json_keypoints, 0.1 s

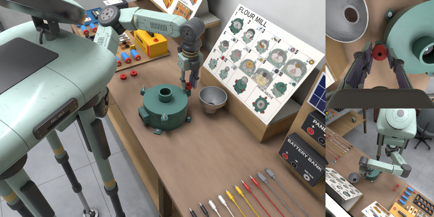R 544 -235 934, 0 0 -100, -85 53 0, 32. Base. Camera -224 -598 1651, 59 38 -71, 53 -85 0
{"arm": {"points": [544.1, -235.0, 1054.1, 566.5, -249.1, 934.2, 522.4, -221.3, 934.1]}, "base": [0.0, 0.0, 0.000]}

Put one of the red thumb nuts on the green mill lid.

{"arm": {"points": [544.1, -235.0, 1046.5, 552.9, -240.8, 926.6, 536.0, -229.7, 926.5]}}
